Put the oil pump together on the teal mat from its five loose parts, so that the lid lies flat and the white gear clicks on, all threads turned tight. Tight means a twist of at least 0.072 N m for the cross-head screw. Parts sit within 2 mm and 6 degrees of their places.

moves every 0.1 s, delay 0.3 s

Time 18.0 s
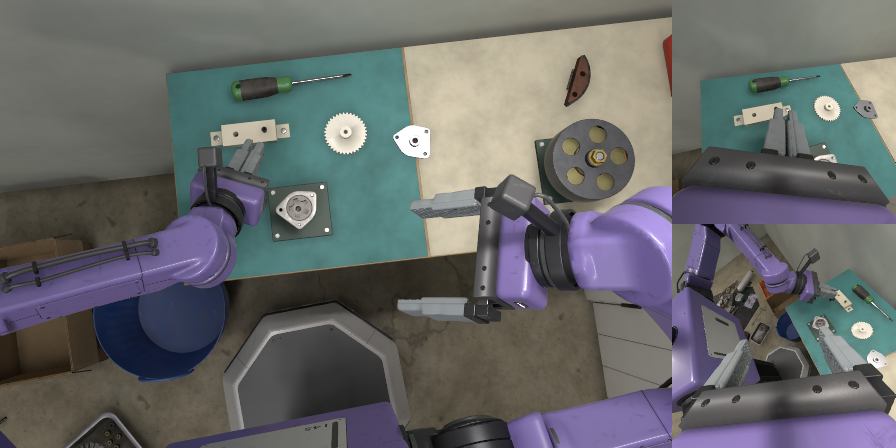C584 R520645258423564497515522596094e612662218 L471704298523564573595500470006e385642229

L517514480500508500500
L508513491
L503509496
L500505499
hold
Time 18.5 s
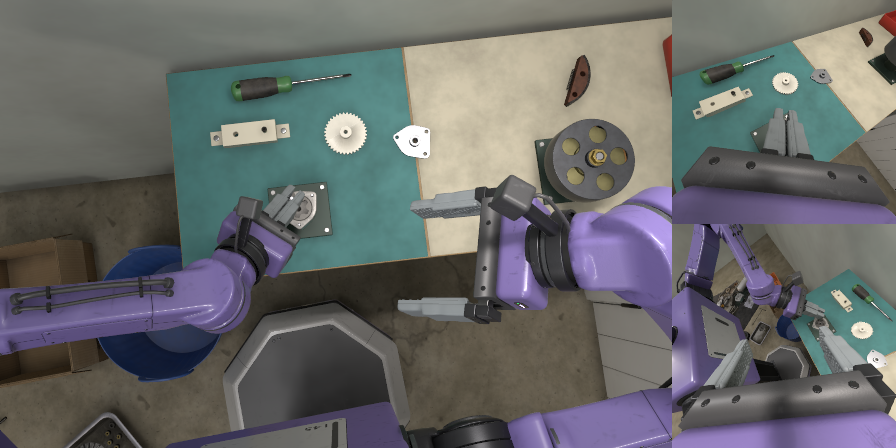C584 R520645258423564497515522596094e612662218 L485705282540564565585501448006e386641230

hold
hold
hold
hold
L499504500499500499500
L499509500
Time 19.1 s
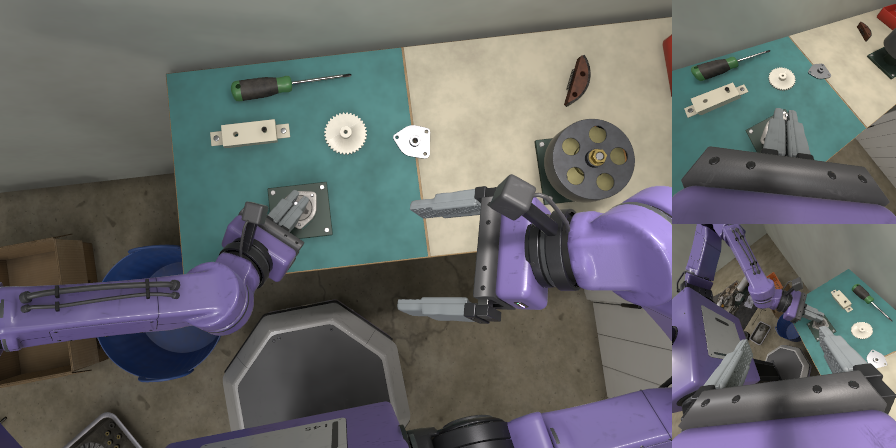C584 R520645258423564497515522596094e612662218 L486707281541564565584501446006e386643231

L499512500
L499513500
L500510500
L500508500
hold
hold
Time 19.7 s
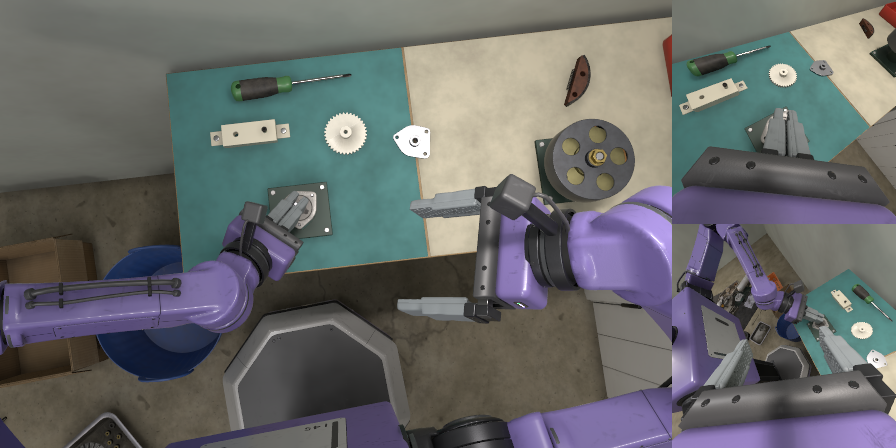C584 R520645258423564497515522596094e612662218 L486711281541565564584500446006e386645232

hold
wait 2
L500502500
L500504500
L500505500
L500503500500500500518
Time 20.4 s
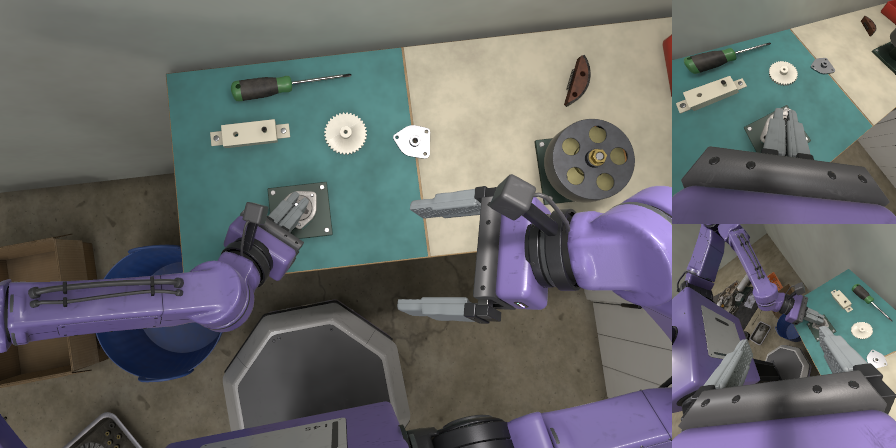C584 R520645258423564497515522596094e612662218 L486713281541565564584500446006e386646232

hold
hold
hold
R500501501 L500499499
R501506505 L500494500
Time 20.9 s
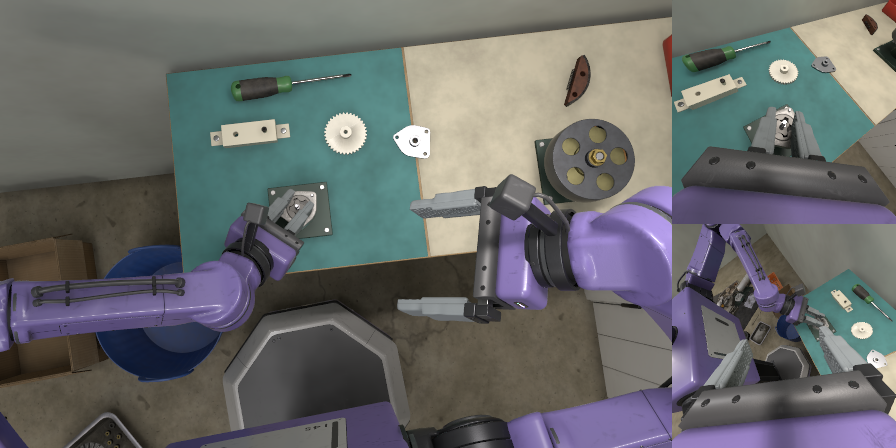C584 R520645258423564497515522596094e612662218 L486714282541565564584499446024e386647233

R502514511 L499487500
R504527521502499498500 L498478502
R506539530503498497486 L495473505
R508549539504497495500 L487475515
R509555543505497495500 L478483526
R509558546505497494500 L468492538
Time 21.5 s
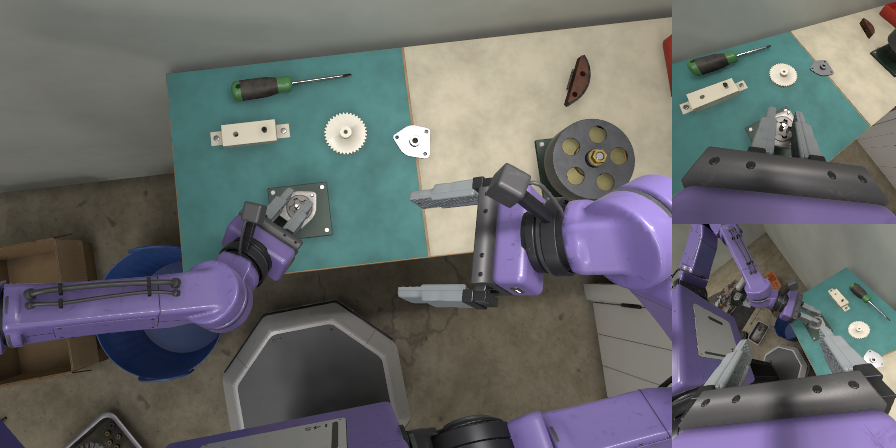C584 R520650262424565497515521597094e612663218 L485709282541565564584500446024e386645232

R509559546505497494500 L462500545
R509560546505497494500 L458505548
R510560546506497494500 L458507549
R510561545506497494500 L459507546
R510561544506498494500 L464506541
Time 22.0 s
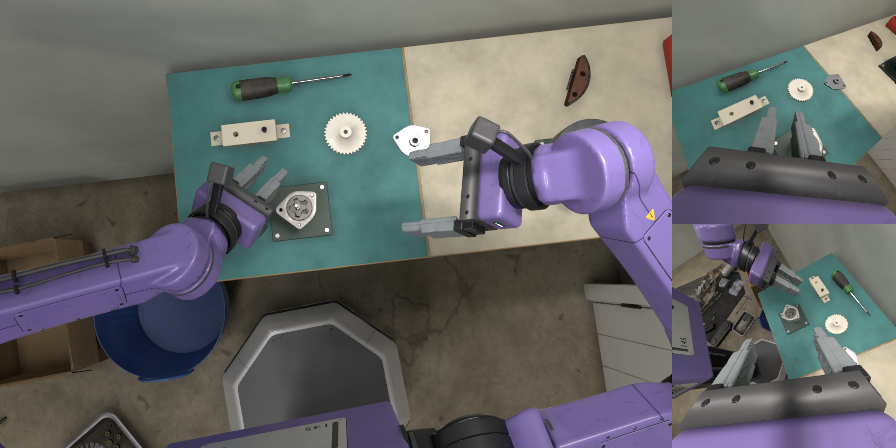C584 R524673280428570498511514598080e612665220 L475704294541565564584500446024e380643226

R509562543506498494500 L471504532
R509562542506498494500 L480502523
R508561538505498494500 L489501513
R507559533505498495500 L495500506
R505549524
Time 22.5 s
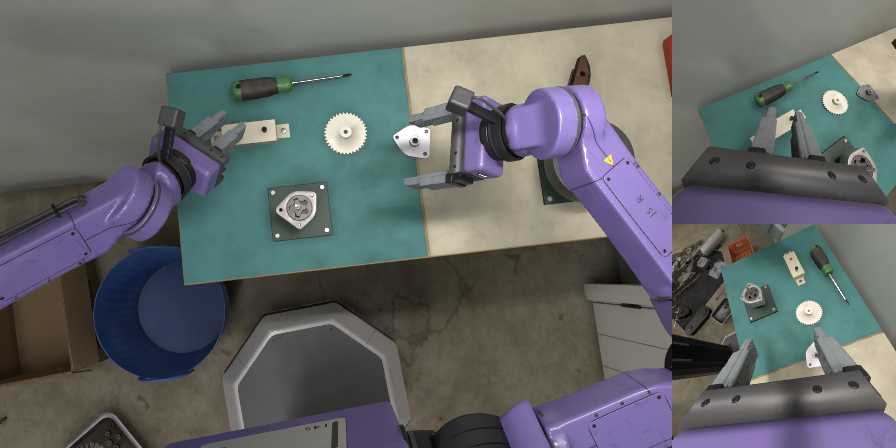C584 R527698299434575501507506600080e609661227 L459707311541565564584499446024e375647224

R503537515502499498500
R501522507
R500512503
hold
hold
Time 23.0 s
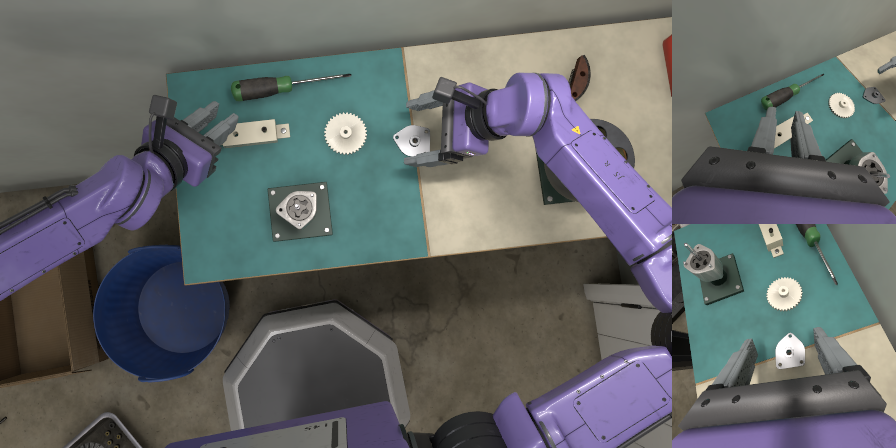C584 R529719310438579502504501600080e604660236 L457707313541565564584500446024e375647224

R500500500
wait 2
R501506499501500500460
R501513498501500500460
R502519498501500500460
R501518499500500500487
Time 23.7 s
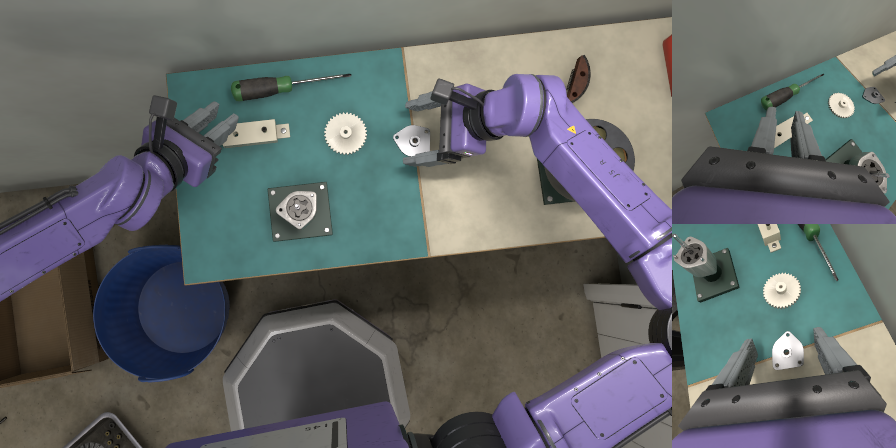C584 R529721310439579503505500600080e603660237 L457707313541565564584500446024e375647224

R500513500
R500508500
hold
R500501500
hold
